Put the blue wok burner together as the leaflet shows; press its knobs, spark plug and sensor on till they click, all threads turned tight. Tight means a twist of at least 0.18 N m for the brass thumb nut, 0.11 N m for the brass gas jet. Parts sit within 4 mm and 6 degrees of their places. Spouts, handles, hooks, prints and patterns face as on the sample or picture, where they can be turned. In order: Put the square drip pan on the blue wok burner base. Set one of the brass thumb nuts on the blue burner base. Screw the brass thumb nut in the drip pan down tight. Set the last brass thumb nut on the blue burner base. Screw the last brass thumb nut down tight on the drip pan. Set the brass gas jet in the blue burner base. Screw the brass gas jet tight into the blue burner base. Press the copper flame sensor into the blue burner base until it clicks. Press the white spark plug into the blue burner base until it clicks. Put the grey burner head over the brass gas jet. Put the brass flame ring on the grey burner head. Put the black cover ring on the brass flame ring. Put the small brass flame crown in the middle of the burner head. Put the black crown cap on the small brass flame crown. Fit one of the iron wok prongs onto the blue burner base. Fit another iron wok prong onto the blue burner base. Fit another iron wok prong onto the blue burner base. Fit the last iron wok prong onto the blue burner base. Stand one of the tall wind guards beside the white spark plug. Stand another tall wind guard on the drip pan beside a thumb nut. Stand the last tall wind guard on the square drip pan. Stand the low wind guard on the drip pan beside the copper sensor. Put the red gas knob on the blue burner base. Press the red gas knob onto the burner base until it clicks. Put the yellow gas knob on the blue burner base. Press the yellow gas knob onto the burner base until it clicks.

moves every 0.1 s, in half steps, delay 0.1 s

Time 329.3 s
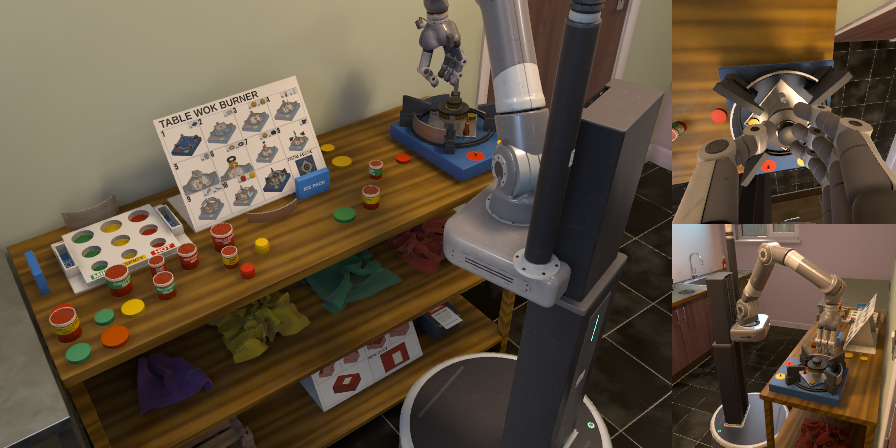C537 R574699690512599508589486544020t500477676i530520678m500520678r470520678e585603590

R536490566502510501500e511534545
R524492543502506501500e512522531
R513494521e505510512
R503498505502502499500e500502500
hold
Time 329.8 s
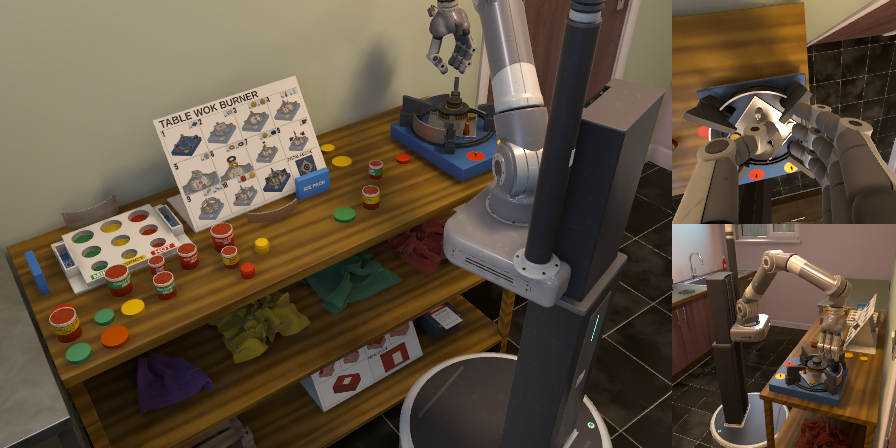C537 R581697703512599508591486538020t500477676i530520678m500520678r470520678e587611602

hold
B499500500
B491500500
B478500500
B471500500
